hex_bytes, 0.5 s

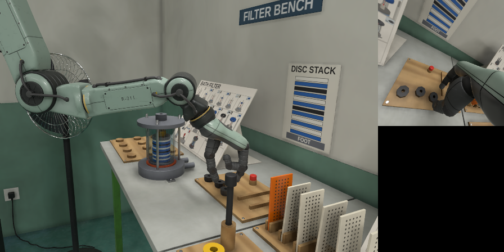R 103 299 705, -1 100 1, 100 1 6, 22, tips 19 28 148, 20 84 150, 8 52 89, -13 48 80. Base. Camera 353, 0 23 97, 100 -1 0

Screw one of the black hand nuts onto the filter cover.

8027F693F7F47DB81CD05800800800800800800800800800800800800800800800
